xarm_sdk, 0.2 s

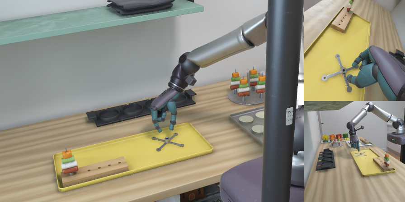R 540 167 872, -17 2 -98, 13 99 0, 13, tips 15 27 125, 15 67 126, 7 44 74, -10 41 66, -21 39 59. Base. Camera -553 526 1498, 87 -26 -41, -32 -94 -9
arm.set_servo_cartesian([540.0, 167.3, 872.3, -179.8, -10.0, 172.7])
arm.set_gripper_position(118)
arm.move_thumb(15.3, 26.9, 124.6)
arm.move_index(15.2, 66.6, 125.7)
arm.move_middle(6.5, 43.7, 73.8)
arm.move_ring(-10.2, 40.7, 65.6)
arm.move_little(-21.1, 39.5, 59.3)
base.move(0.0, 0.0, 0.0)

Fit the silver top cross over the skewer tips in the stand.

arm.set_servo_cartesian([527.0, 169.8, 862.6, -180.3, -10.1, 172.8])
arm.set_gripper_position(113)
arm.move_thumb(15.5, 26.9, 124.6)
arm.move_index(14.8, 66.5, 125.7)
arm.move_middle(6.5, 43.8, 74.0)
arm.move_ring(-10.3, 40.7, 64.9)
arm.move_little(-20.8, 39.5, 58.8)
base.move(-0.1, 0.0, 0.0)
